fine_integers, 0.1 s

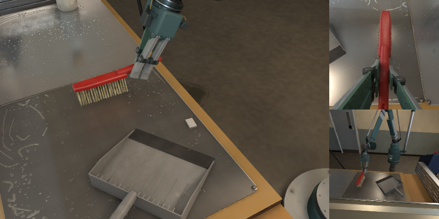R 890 228 86, 33 31 -89, 68 -73 -1, 21. Camera 561 999 714, 22 -69 -69, -96 -29 -1
88950,22840,8555,-26952,-10517,-6498,2056

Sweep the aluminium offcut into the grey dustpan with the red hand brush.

84774,23829,9955,-27658,-9044,-6942,44
